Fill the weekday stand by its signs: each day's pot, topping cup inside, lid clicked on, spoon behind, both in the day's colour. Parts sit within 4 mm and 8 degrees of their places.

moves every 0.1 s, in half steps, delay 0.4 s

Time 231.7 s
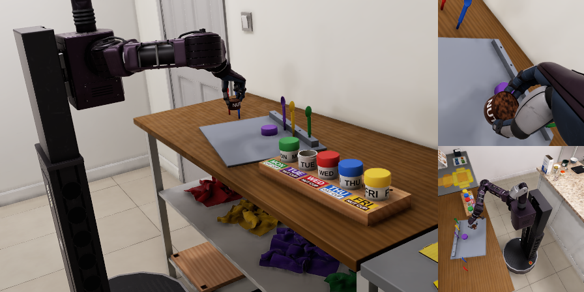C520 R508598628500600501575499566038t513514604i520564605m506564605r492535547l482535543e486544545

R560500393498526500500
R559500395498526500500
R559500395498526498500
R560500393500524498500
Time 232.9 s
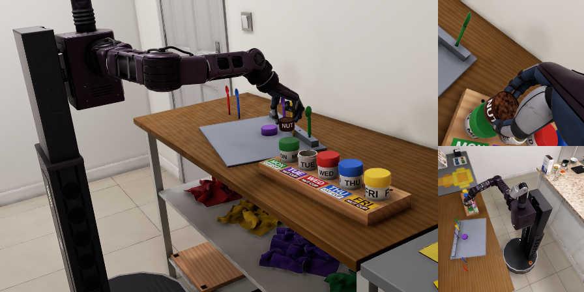C520 R544600564500600501598500521038t513514604i520564605m506564605r492535547l482535543e465549522

R508530487
R500516498500500500500
R500504502
hold
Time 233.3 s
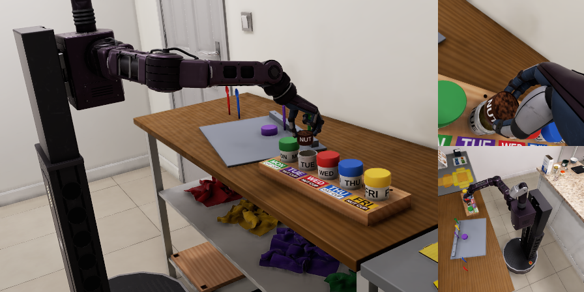C520 R552606551501600500599499516038t513514604i520564605m506564605r492535547l482535543e467549524

hold
hold
hold
R497498504
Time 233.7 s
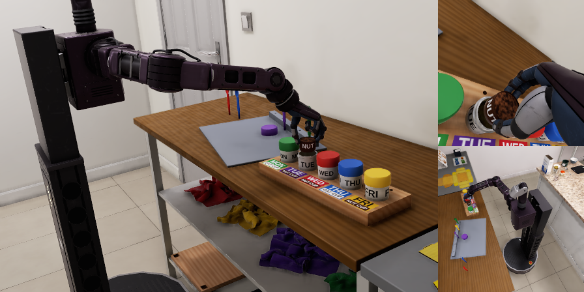C520 R552609550501600500599499516038t513514604i520564605m506564605r492535547l482535543e467550524

R497498506
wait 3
R498504502
R498512502498500498500
R498520502
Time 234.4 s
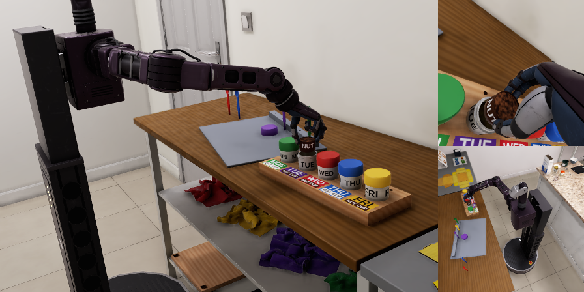C520 R552608551501600500599499516038t513514604i520564605m506564605r492535547l482535543e467550524

R498524502
R500522502
R500518502
R498512502
R498508502
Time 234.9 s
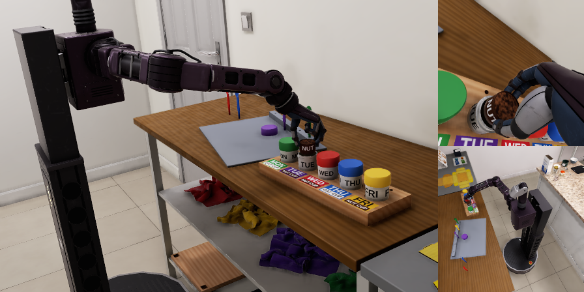C520 R552611551501600500599499516038t513514604i520564605m506564605r492535547l482535543e468550525

hold
hold
hold
R498500502t500509499i499496500m500495499r500501500
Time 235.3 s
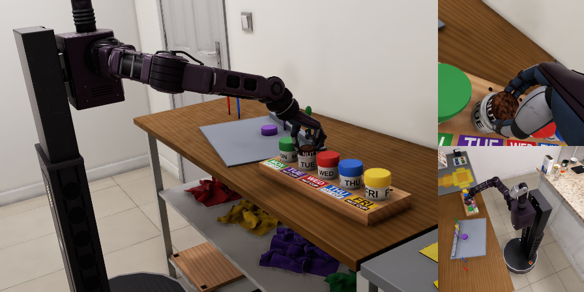C520 R552615551501600500599499516038t513514604i520564605m506564605r492535547l482535543e469551525

Rt500503500i500499500m500498500
Rt500499500i500501500m500501500r500499500
R498496502t500497500i500503500m500503500r500499500
R497486504t500495500i500505500m500505500
R497472506t500483500i500516500m500517500r500500503l500499503
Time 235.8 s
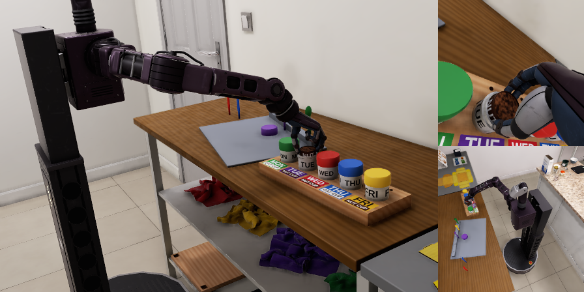C520 R552615551501600500599499516038t513513604i520564605m506564605r492536547l482535543e469551525

R490456517500502500500t500485500i500516500r500499503
R479446533500504500500r500499506l500498505
R463448563500510500500l500500503
R451456590500516500500l500500502
